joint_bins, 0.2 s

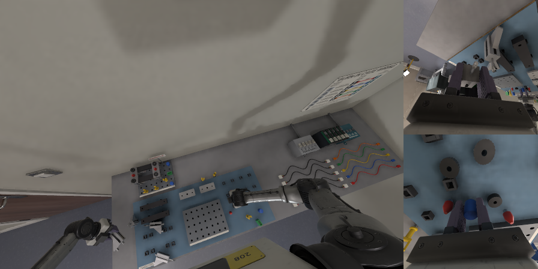R joints 11 39 -87 91 16 -53 -11, 158 -213 43, -1 0 -100, -100 2 1, 23. L joints -2 66 -48 88 79 -59 -136, 208 472 163, -32 -22 -92, 58 -81 -1, 30. Torso joints 741. Base. Camera 218 -18 1009, 41 -13 -90, -30 -95 0

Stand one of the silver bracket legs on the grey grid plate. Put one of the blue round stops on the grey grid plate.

128 128 128 128 128 128 128 0 122 127 121 164 69 140 178 1 128 128 128 128
